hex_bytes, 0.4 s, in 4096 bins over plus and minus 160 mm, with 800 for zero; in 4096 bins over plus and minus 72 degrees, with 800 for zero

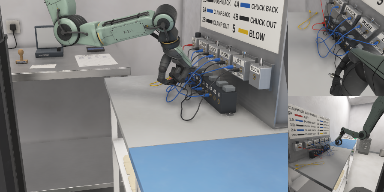R 81 367 1211, -29 96 -4, 76 25 60, 0, tips 22 43 128, 25 67 130, 8 54 76, -13 51 67. Base. Camera 477, 0 32 95, 100 1 0

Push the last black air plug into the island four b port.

8078947817E9901B83FF5800800800800800800800800800800800800800800800
